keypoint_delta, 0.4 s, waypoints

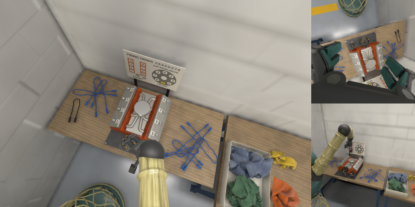R -33 730 81, -22 97 13, -62 -24 75, 112. Base. Camera 1303, 6 91 40, 100 -6 0

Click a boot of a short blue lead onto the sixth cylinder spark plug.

R575569545414503570496418574 B500500500
